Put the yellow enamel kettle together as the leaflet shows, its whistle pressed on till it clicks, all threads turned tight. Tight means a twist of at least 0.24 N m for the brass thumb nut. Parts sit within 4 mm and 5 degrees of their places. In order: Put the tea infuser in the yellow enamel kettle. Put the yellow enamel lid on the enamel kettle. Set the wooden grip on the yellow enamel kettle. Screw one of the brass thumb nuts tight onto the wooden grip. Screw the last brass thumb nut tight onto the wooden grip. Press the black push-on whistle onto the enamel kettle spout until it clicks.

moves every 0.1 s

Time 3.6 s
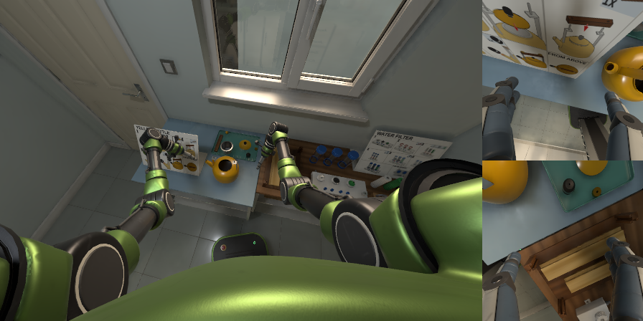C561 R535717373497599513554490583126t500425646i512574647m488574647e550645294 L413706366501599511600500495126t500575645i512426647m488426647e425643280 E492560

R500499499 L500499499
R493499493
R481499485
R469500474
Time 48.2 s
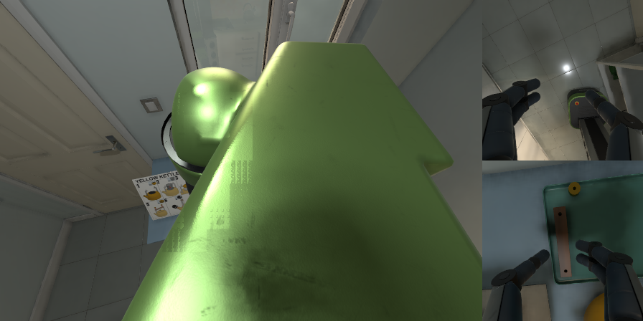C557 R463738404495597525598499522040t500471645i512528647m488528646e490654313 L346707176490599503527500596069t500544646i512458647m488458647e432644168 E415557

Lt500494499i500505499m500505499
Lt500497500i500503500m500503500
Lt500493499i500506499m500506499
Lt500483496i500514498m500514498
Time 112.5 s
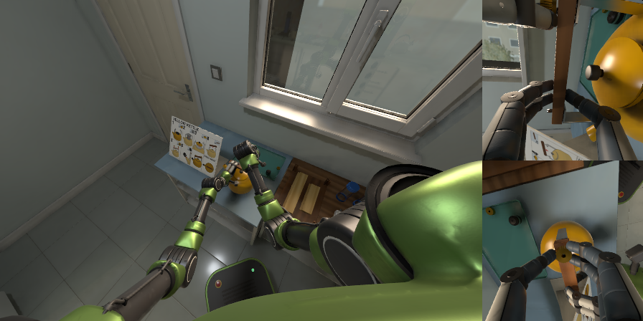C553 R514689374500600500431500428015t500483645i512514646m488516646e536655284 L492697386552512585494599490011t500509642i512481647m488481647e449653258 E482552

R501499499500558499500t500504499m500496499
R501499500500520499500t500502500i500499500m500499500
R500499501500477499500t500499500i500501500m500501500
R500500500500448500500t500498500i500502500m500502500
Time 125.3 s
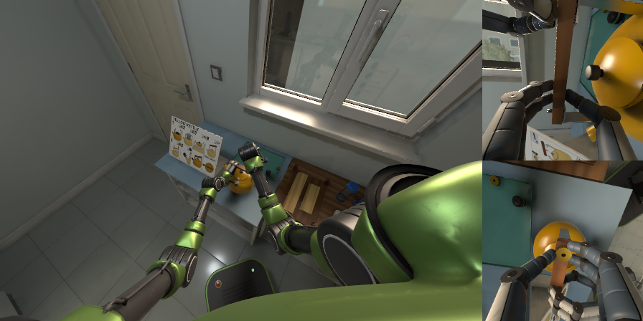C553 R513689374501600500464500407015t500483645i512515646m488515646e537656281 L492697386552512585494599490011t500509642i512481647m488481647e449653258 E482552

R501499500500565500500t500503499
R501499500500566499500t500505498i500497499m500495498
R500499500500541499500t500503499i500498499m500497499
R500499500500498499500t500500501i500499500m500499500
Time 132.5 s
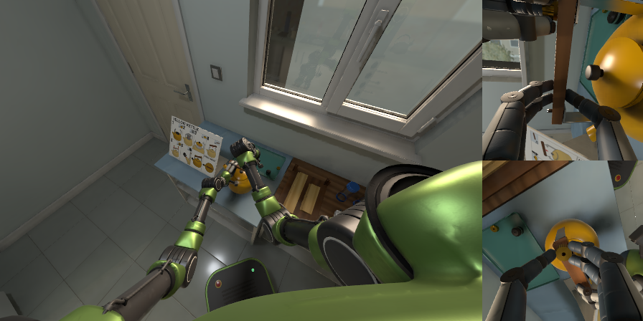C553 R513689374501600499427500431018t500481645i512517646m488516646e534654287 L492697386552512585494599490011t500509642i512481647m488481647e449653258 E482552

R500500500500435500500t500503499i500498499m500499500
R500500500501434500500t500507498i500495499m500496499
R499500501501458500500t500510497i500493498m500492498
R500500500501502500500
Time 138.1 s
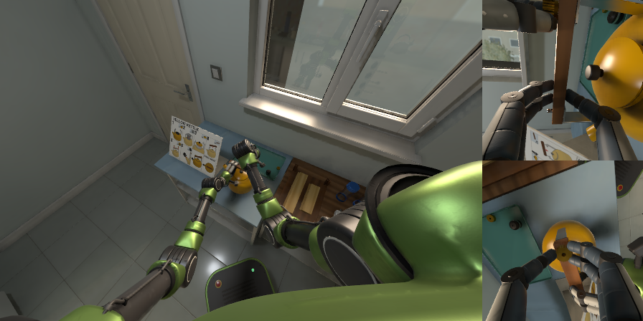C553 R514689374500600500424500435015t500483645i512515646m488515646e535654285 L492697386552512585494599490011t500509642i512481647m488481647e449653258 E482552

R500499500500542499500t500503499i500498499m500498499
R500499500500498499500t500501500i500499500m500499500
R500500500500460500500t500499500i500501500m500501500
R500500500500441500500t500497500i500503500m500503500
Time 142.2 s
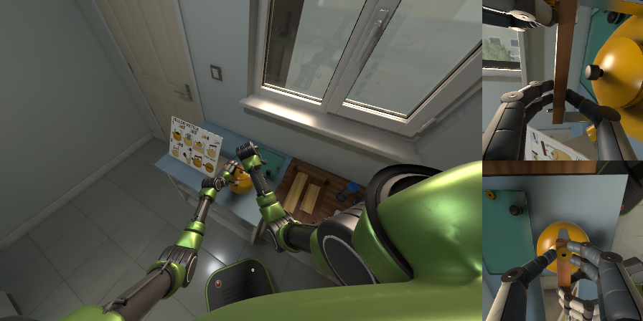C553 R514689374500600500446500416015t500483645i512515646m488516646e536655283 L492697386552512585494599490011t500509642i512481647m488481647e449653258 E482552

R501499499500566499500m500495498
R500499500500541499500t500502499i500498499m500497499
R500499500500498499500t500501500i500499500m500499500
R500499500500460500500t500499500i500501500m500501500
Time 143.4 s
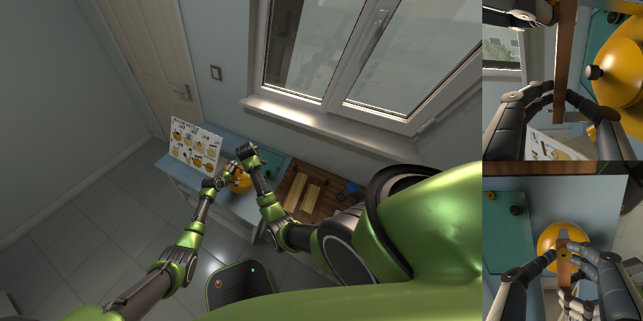C553 R514689374501600500455500411015t500483645i512515646m488516646e536655283 L492697386552512585494599490011t500509642i512481647m488481647e449653258 E482552

R500499499500566500500t500505498i500498499
R501499500501542499500t500502499i500499499m500497499 L500509496
R500499501500498499500t500501500i500499500m500499500
R499499502500468499500t500499500i500502500m500500499 L500509496
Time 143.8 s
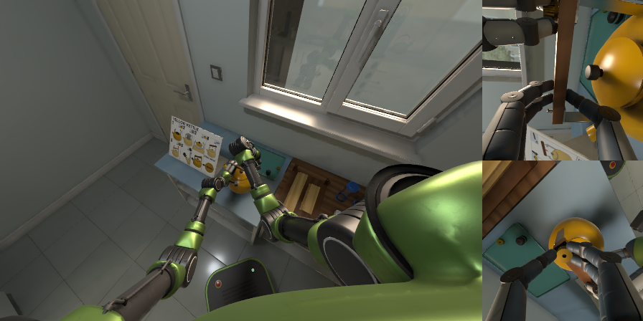C553 R514689374501600500410501456016t500483645i512514646m488518647e533653289 L492697386552512585494599490011t500509642i512481647m488481647e449653258 E482552

R499499502500463500500t500497500i500504500m500501499
R499500501500470500500t500496500i500505500m500503500
R499500500500476500500m500504500
R500500500501478500500i500503500m500503500
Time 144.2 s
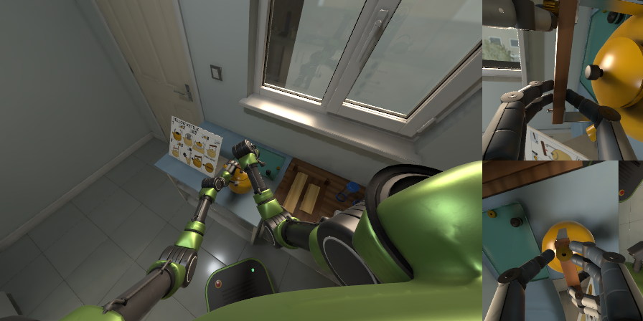C553 R514689374501600500436501423022t500479645i512518646m488519647e535655284 L492697386552512585494599490011t500509642i512481647m488481647e449653258 E482552

R500499500501478500500i500503500
R500500499500470500500t500504500i500496500m500495500
R499500499500455501500i500496500m500495500
R499500500500455501500t500504500
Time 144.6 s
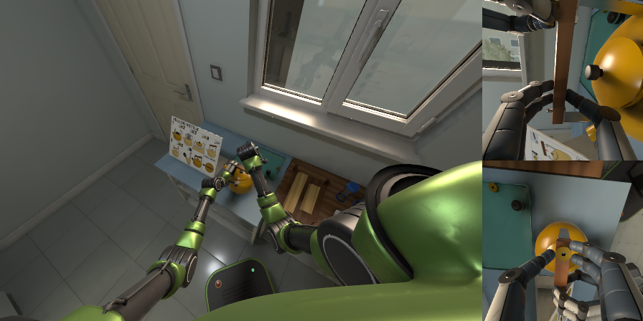C553 R513689374501600500472500404020t500481645i512518646m488518647e538656280 L492697386552512585494599490011t500509642i512481647m488481647e449653258 E482552

R500500500501471500500t500501500i500501500m500499500
R500499500501488500500t500504498i500498499m500498499
R500500500t500507497i500495498m500495498
Rt500505498i500496499m500496498
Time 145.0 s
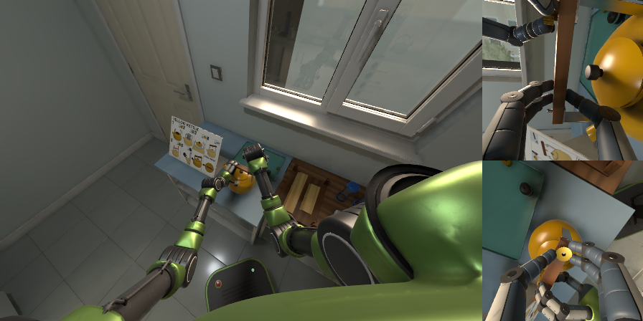C553 R513689375501600501498501400018t500482645i512518646m488517646e540657278 L492697386552512585494599490011t500509642i512481647m488481647e449653258 E482552

Rt500505498i500496499m500496498
Rt500511496i500491497m500491497
Rt500518492i500486495m500486495
R500500500500504500500t500518492i500486495m500485495
R500500500500511500500t500518492i500486495m500485494
R501500499500516500500t500519491i500485494m500484493
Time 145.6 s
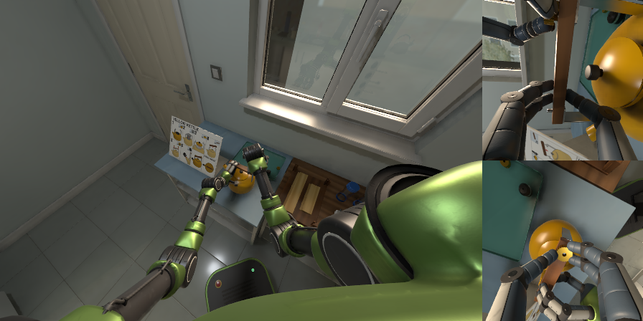C553 R513689375501600501493501400014t500485644i512515645m488515646e539657279 L492697386552512585494599490011t500509642i512481647m488481647e449653258 E482552

R501500499500519500500t500522489i500483493m500482492
R501500499500520500500t500524488i500481492m500480491
R500499499500520500500t500525487i500480492m500479491
R500499500500518500500
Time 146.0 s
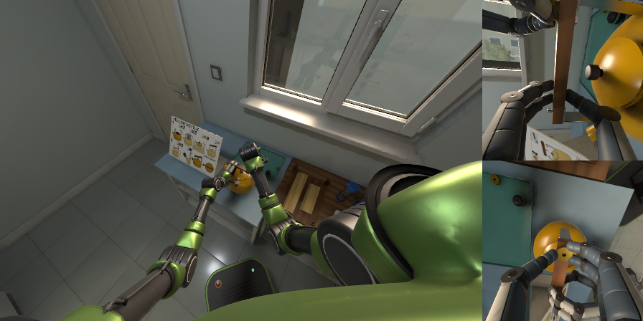C553 R514689374501600500470501405013t500485644i512514645m488515646e538656280 L492697386552512585494599490011t500509642i512481647m488481647e449653258 E482552

R500499500500513500500
R500499500500510500500
R500500500500508500500
R500500500500507500500
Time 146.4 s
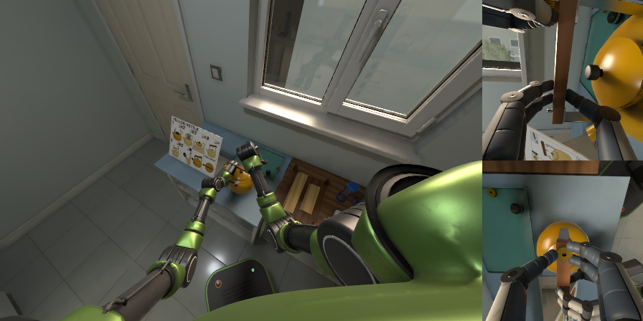C553 R514689374501600500457500410013t500485644i512514645m488515646e537656282 L492697386552512585494599490011t500509642i512481647m488481647e449653258 E482552

R500499500500507500500
R500499500500507500500
R500500500500508499500
R500500499501508499500
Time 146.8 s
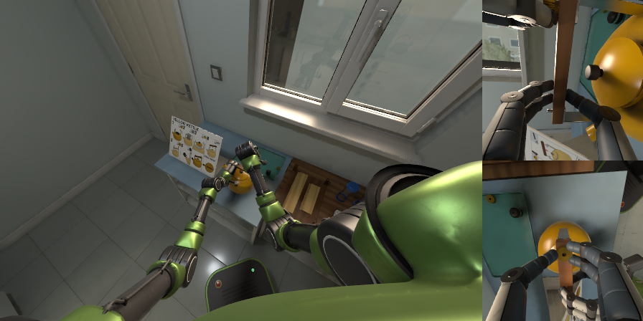C553 R514689374501600500450500413013t500485644i512514645m488515646e536655283 L492697386552512585494599490011t500509642i512481647m488481647e449653258 E482552

R500499499501508500500
R500499500500507500500
R500500500500507500500
R500500500500500500500
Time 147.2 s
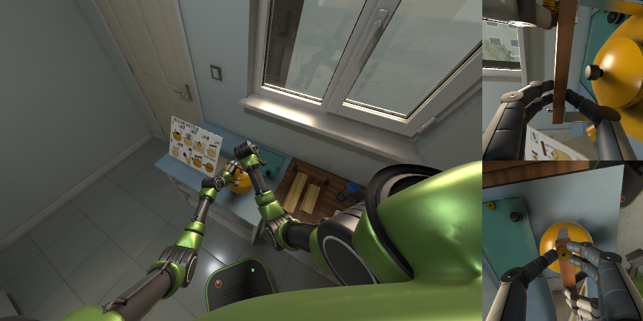C553 R514689374501600500443501418013t500485644i512514646m488515646e536655283 L492697386552512585494599490011t500509642i512481647m488481647e449653258 E482552

hold
hold
hold
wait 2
R500499500500505500500
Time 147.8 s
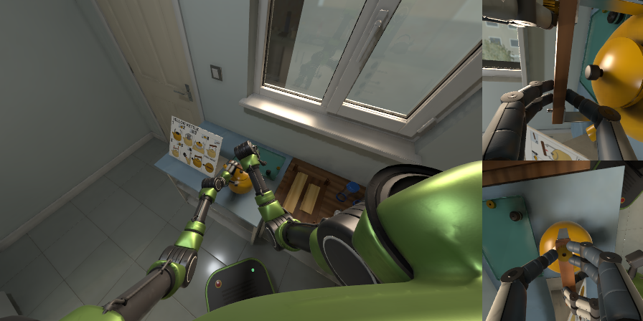C553 R514689374501600500445500416013t500485644i512514646m488515646e536655283 L492697386552512585494599490011t500509642i512481647m488481647e449653258 E482552

R500499500500509500500i500480490m500478490
R500499500500511500500
R500499500501512500500
R500500500500498500500
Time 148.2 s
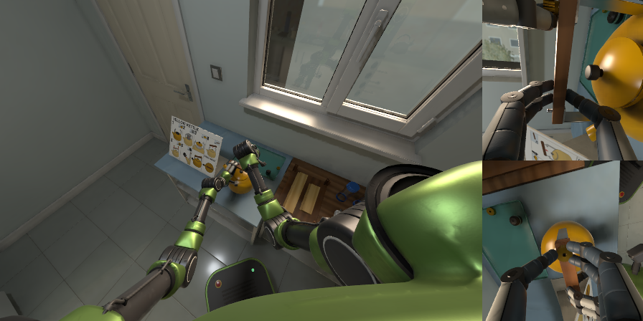C553 R514689374501600500437500422013t500485644i512514645m488515646e535655284 L492697386552512585494599490011t500509642i512481647m488481647e449653258 E482552

hold
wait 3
Rt500518492i500486494m500484494
Rt500505498i500496498m500495498
R500499500t500499500i500501500m500501500
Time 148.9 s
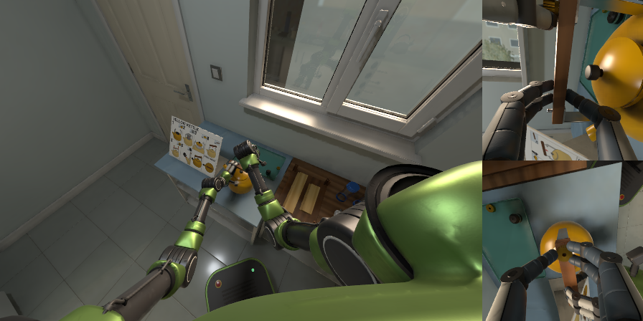C553 R514689374501600499441500419015t500484644i512515645m488516646e536655284 L492697386552512585494599490011t500509642i512481647m488481647e449653258 E482552

Rt500498500i500502500m500502500
Rt500497500i500503500m500503500
Rt500496500i500504500m500504500
Rt500493501i500507500m500506500
Ri500507501
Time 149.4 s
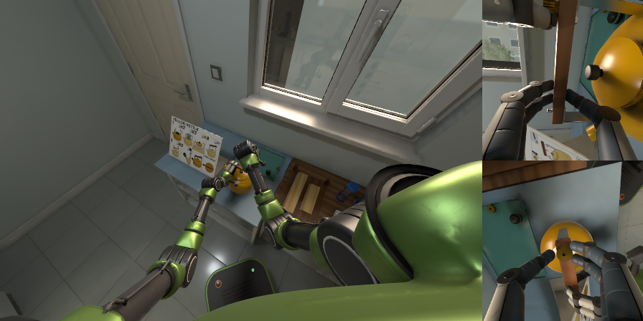C553 R514689375501600500441500419025t500479644i512520646m488521646e536655284 L492697386552512585494599490011t500509642i512481647m488481647e449653258 E482552

Ri500504501
R500500499
hold
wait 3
R502492501 L500507496t500492496i500513496m500513496
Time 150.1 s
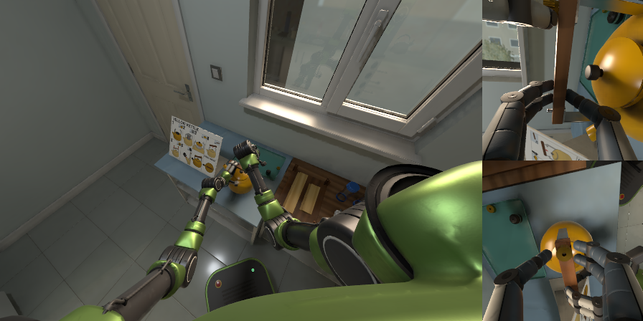C553 R514689374501600500441500419032t500475645i512525647m488524646e536655284 L492697386552512585494599490011t500509642i512481647m488481647e449653258 E482552

R505485503 L500505495t500498499i500504499m500504499
R514480509500501500500 L500504495t500501500i500499500m500499500
R524480515 L500502495
R536484523500502500500 L501500496t500503500i500500499m500500499
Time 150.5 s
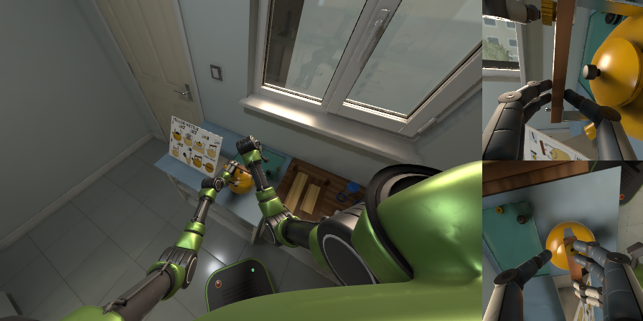C553 R518683377501600499440500420032t500475645i512525647m488524646e536654286 L492697385552513585493599489016t500510642i512477648m488477648e449653256 E482552

R545490529500502500500 L502499496t500504500i500500499m500500499
R551494532501503500500 L508499492499500501500t500511502i500495499m500495499
R553497533501503500500 L515499488t500513502i500494499m500495499
R552500533 L522499485499500501500t500511502i500496499
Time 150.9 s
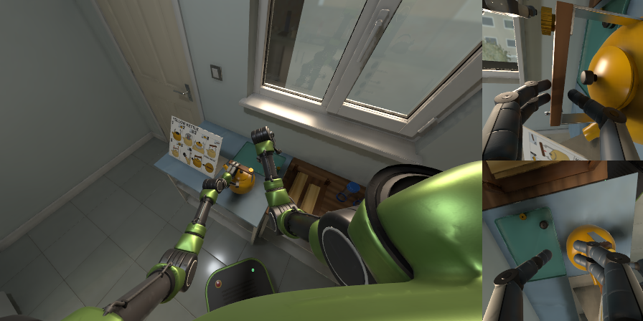C553 R535681388500600499438500422032t500475645i512525647m488524646e540651294 L494697382552515584492599487029t500519644i512473647m488473647e449654254 E482552

R550504532501502500500 L525499483t500507502i500501500m500500499
R546513529501502500500 L523499484499500500500t500505501i500502500m500502500
R541524526501502500500 L519501487499500500500t500506502
R535537522500502500500 L511500493t500507502
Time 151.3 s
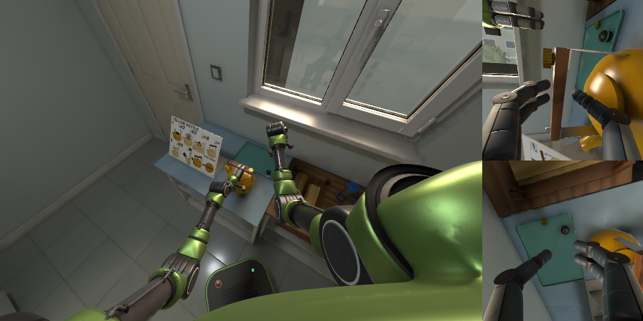C553 R550684398500600499436499423032t500475645i512524647m488524646e545648302 L501697378551516584492599486033t500523644i512473646m488473646e451655251 E482552

R530546519501502500500 Lt500504501
R526551516 Lt500501500
R522553513501501499500 Lt500499500
R517551510501501499500
